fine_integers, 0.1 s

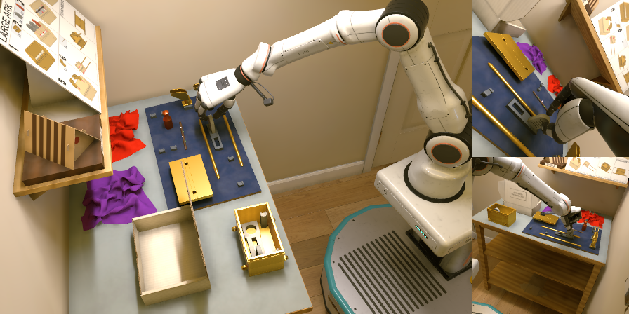R 537 -538 89, 12 -36 -92, 98 -10 17, 6, tips 21 47 177, 22 85 178, 9 62 105, -14 57 94, -30 55 85. Camera 885 507 1136, -25 -61 -76, -89 44 -6
53699,-53811,8861,20826,18275,-2105,593,2130,4662,17652,2213,8545,17753,892,6224,10538,-1422,5710,9380,-3040,5542,8467

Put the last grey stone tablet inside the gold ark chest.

53692,-53820,8910,20826,18269,-2102,215,2130,5112,17652,2213,8345,17852,853,6204,10450,-1416,5726,9397,-3014,5555,8404
